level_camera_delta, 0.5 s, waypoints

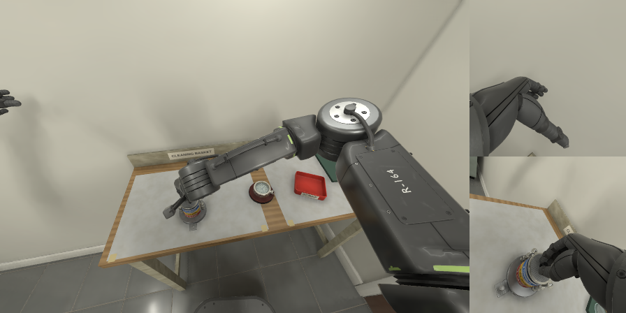R -144 432 261, 1 100 0, -67 0 75, 5, tips 13 31 105, 21 47 105, 5 50 106, -8 36 47, -18 35 43. L -514 152 348, 55 22 81, 83 -3 -56, 81, tips 13 10 103, 18 -89 104, 3 -90 105, -11 -90 102, -24 -88 86. Base. Camera 518, 0 69 72, 100 0 0

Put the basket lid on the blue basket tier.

R500508500500500500495t500503499i499499499m500498499r500500500l500500500 L500500500500500500500 B500500500
